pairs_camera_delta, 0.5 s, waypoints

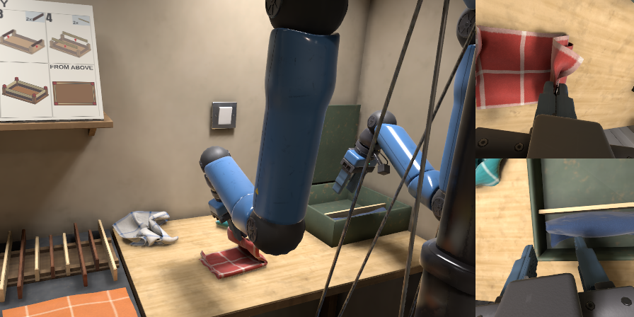R 319 88 1200, -33 82 47, 81 -1 58, 52. L 5 200 1069, 26 86 43, 81 -44 39, 6. Base. Camera 549, 5 -96 -26

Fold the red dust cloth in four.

R: position x=+0 y=+0 z=+1 | L: position x=-37 y=+31 z=-13 rotation rx=+4.0 ry=+2.0 rz=-6.3 grip=-6 | base forward=+0 left=+0 turn_left=+0.0
